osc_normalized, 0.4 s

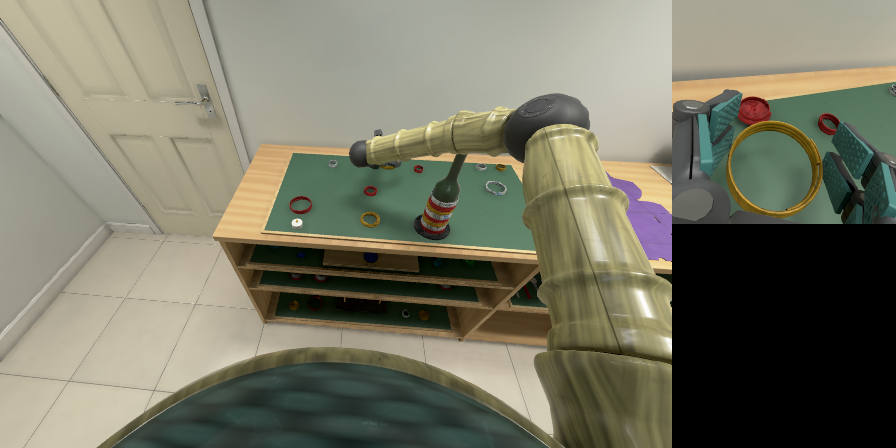R 1033 -131 106, 73 -49 -47, -56 -83 0, 82. Base. Camera 130 6 687, 67 6 -74, 8 -100 0

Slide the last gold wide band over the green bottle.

[-0.318, 0.080, 0.329, 0.004, -0.008, 0.096, -0.47, 0.000, 0.000, 0.000]
